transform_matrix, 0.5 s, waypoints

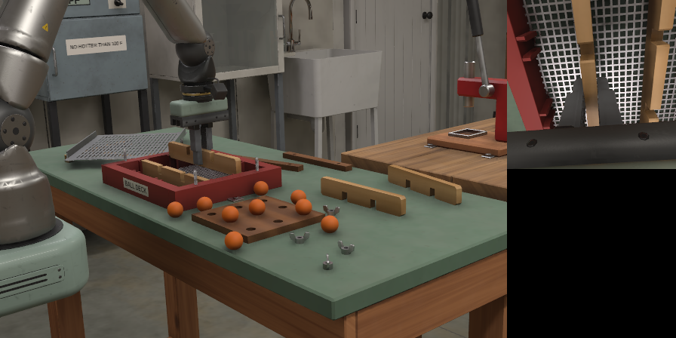R 490 143 50, 0 0 -100, -100 0 0, 11. Base. Camera -273 -1049 369, 58 78 -24, 79 -61 -5
matrix: -0.003 -1.000 0.001 0.490 -1.000 0.003 0.000 0.143 0.000 -0.001 -1.000 0.050; gripper: 0.011
base: 0.000 0.000 0.000

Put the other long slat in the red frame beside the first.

matrix: -0.002 -1.000 0.002 0.491 -1.000 0.002 0.000 0.143 0.000 -0.002 -1.000 0.038; gripper: 0.000
